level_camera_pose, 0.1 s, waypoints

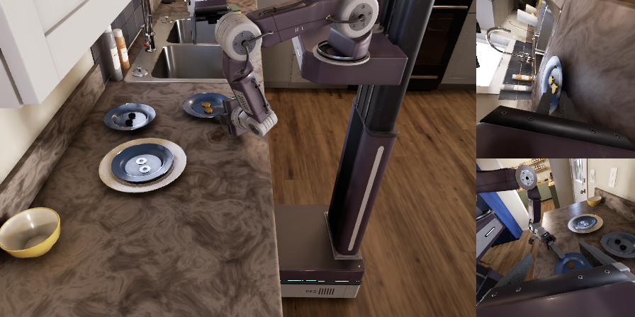R -82 434 1185, 8 47 -88, -100 7 -5, 110. L -67 638 1048, -51 37 78, 20 93 -31, 20. Camera 665, 0 62 78, 100 0 0
R479609546508547412400507495110 L483660512449537578520593469020

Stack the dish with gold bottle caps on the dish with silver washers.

R480609546 L483660512449537578520593469000
